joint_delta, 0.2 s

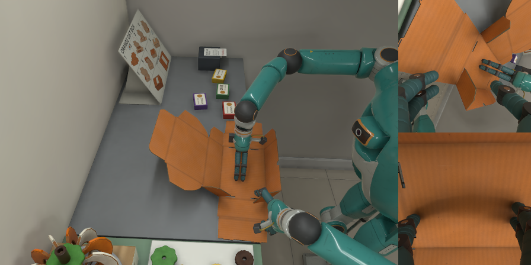R joints 96 33 -80 75 89 -82 -27, 533 -33 16, 1 0 -100, 2 100 0, 126, tips 0 -74 146, 12 75 146, -12 74 146. L joints 44 79 -32 109 -68 51 -37, 478 216 87, 25 -70 -67, 35 -58 73, 74, tips 0 46 146, 12 -45 147, -12 -45 147. Torso joints 461. Base. Camera 639 808 920, 4 -74 -67, -100 -5 0

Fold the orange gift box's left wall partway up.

R493506500506498510497499t500502501i500503499m500499501 L404505595480555555196500t500500500i500500500m500500500 T498 B500500500
